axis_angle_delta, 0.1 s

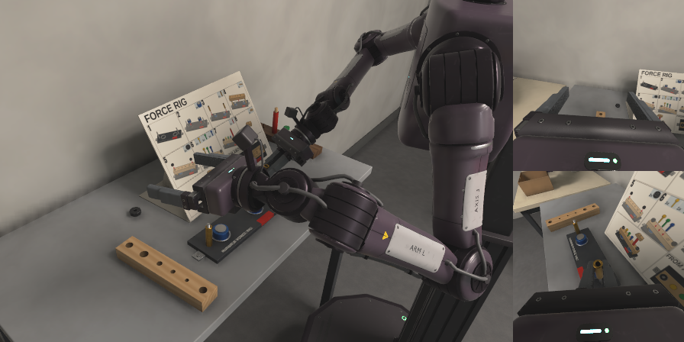R 427 52 118, 49 65 -58, 80 -60 0, 15. L 462 410 317, 98 -12 -18, -13 -99 -2, 110. Base. Camera 165 864 684, 28 -78 -55, -93 -37 5

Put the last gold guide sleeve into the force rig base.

right position: 0.0 -0.1 -0.6; rotation: 0.45 -0.89 -0.09 0.1; gripper: 0.0
left position: 0.0 0.0 0.0; rotation: 0.52 -0.85 0.01 0.1
base: 0.0 0.0 0.0
